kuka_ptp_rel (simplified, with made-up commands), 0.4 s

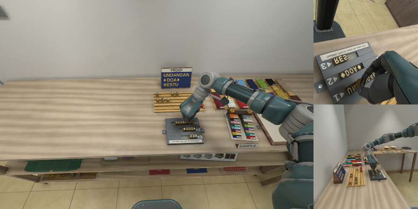R joints 66 49 -82 84 106 -80 -94, 490 -192 68, 6 -10 -99, -54 83 -12, 6, tips 16 31 124, 16 59 125, 7 45 63, -10 43 56, -22 42 51. Torso joints 737. Base. Camera 130 -8 652, 62 -3 -78, -5 -100 0

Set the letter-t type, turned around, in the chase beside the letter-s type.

PTP_REL {A1 2.16, A2 -0.93, A3 -4.83, A4 9.31, A5 -5.08, A6 -8.55, A7 -18.14}
GRIP(0.0)
